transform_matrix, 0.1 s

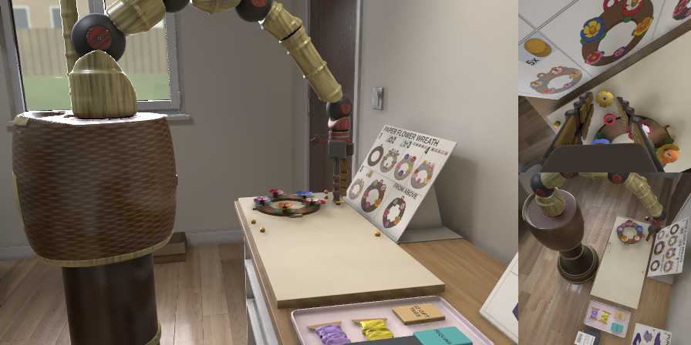R 732 -35 62, 1 0 -100, -68 -73 0, 48. Base. Camera -34 -1180 445, 38 90 -22, 92 -39 -2
matrix: 0.729 -0.685 0.006 0.732 -0.685 -0.729 -0.001 -0.035 0.005 -0.003 -1.000 0.062; gripper: 0.048
base: 0.000 0.000 0.000

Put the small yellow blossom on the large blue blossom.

matrix: 0.734 -0.680 0.005 0.732 -0.680 -0.734 -0.002 -0.036 0.005 -0.002 -1.000 0.052
